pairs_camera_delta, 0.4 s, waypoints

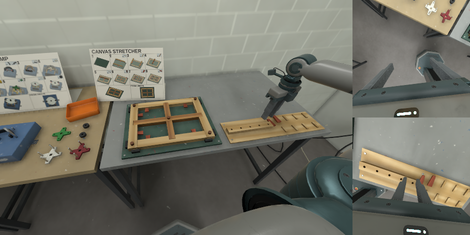R 457 -10 702, -1 70 71, 93 -25 26, 32. L -514 182 185, 0 69 72, 75 -48 45, 128. Base. Head -25 46. Camera 562, 0 -69 -72

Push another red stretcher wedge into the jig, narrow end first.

R: position x=+86 y=+7 z=+21 rotation rx=+0.0 ry=+7.6 rz=+7.8 | L: position x=+0 y=+0 z=+0 | base forward=+0 left=+0 turn_left=+0.0
